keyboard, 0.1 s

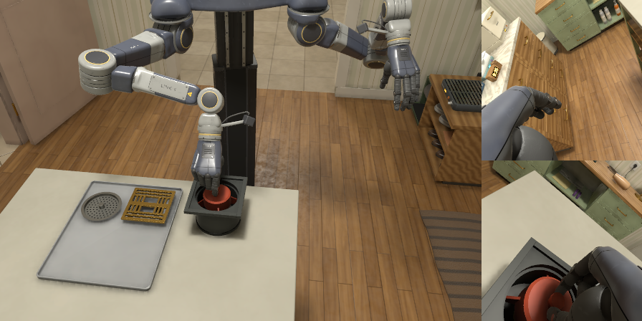R -74 781 804, 2 100 0, -10 0 -100, 6, tips 15 32 124, 16 61 125, 7 45 63, -10 42 56, -22 41 51. L 426 625 1023, 0 100 0, -13 0 99, 96, tips 15 12 123, 21 -106 124, 4 -106 125, -13 -107 122, -28 -104 102. Base. Camera 904, -1 65 76, 100 1 0

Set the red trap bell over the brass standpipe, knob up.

R> a1 f8 x6
